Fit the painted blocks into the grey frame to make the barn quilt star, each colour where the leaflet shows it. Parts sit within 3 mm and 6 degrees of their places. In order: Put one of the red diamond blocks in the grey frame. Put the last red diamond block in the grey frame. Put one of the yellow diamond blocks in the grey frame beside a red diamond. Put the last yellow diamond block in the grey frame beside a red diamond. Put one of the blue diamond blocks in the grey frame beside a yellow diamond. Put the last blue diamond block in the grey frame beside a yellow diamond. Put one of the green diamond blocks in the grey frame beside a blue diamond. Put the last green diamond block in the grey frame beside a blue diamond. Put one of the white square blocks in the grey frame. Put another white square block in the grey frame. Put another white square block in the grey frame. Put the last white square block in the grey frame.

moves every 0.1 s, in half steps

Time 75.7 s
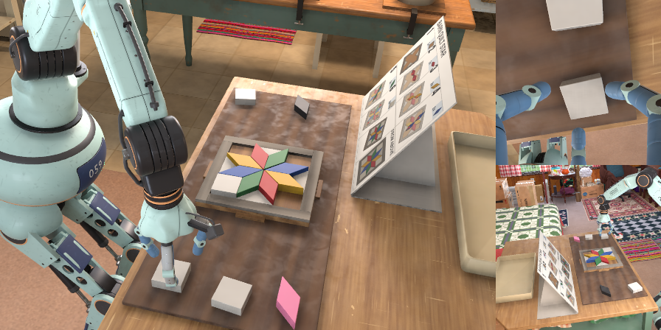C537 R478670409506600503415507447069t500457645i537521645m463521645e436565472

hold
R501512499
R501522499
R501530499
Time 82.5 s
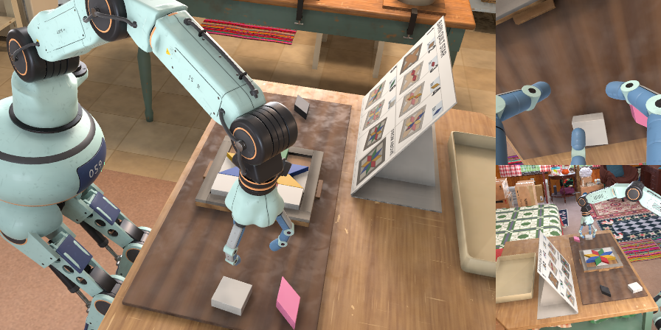C537 R510664416497599510545511411070t500457645i537522646m463522645e453583469

R460514413493506498500
R472522442494504500500
R485526468496504498500
R495518488
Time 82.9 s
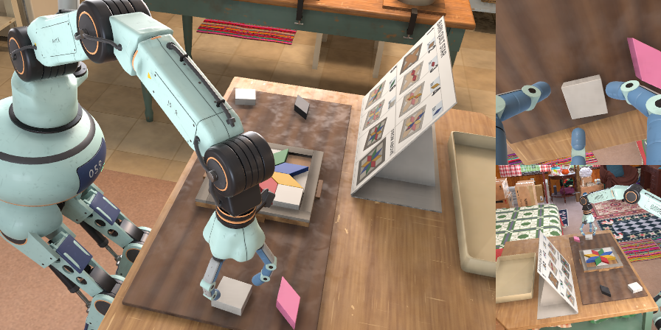C537 R502669399498600506541506409070t500457645i537522646m463522645e450589462

hold
hold
hold
R501510501
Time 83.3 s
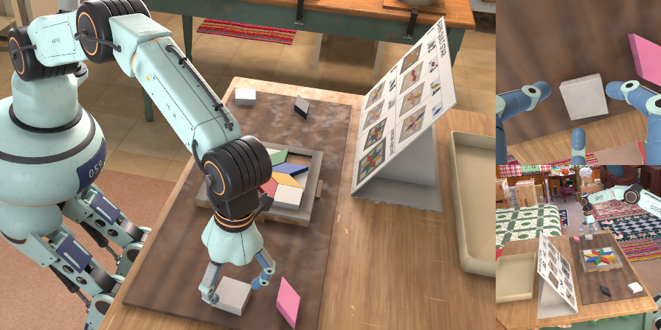C537 R502670399499600506541506409070t500457645i537522646m463522645e450589462

R501522501
R503532500499498501500
R501532501
R500522500
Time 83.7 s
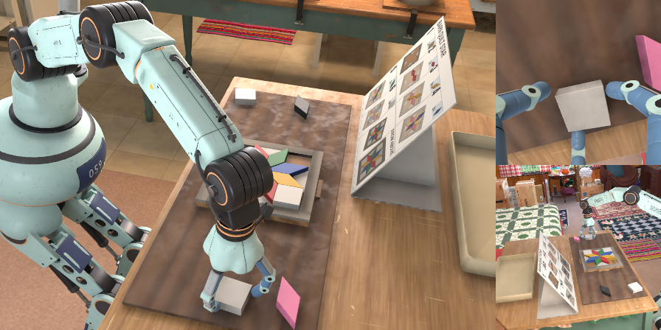C537 R503676399498600505542506409070t500457645i537522646m463522645e451591461

hold
hold
hold
Rt500504496i496498494m504497494
Rt500506494
